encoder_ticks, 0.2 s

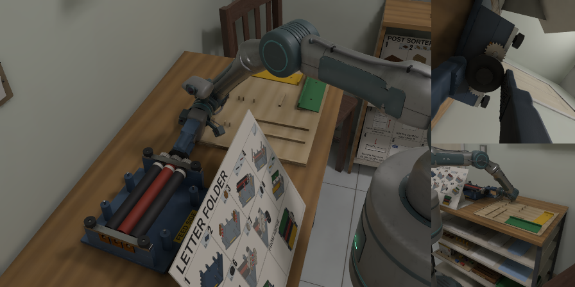R joints 27 85 54 67 109 -64, 631 -59 89, -5 100 0, -19 -1 98, 55. Torso joints 245. Base. Camera 229 677 816, 29 -70 -65, -93 -36 -3
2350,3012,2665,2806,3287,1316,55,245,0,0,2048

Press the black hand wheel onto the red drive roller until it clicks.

2350,3008,2671,2803,3280,1314,42,245,0,0,2048
